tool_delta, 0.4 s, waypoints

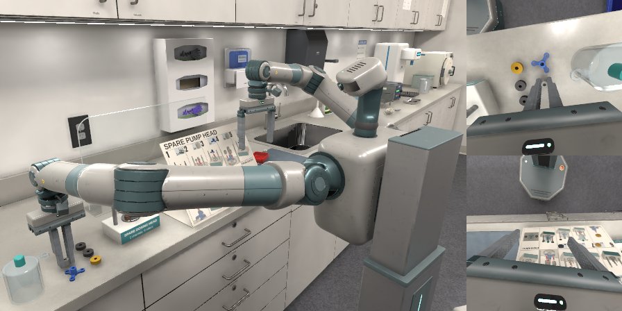R 86 380 1208, 0 100 0, -78 0 -62, 128. L -462 594 796, 0 100 0, -66 0 -75, 16. Base. Camera 615, 0 34 94, 100 0 0

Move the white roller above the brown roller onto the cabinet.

R500500500500500500500 L499500507500500500494
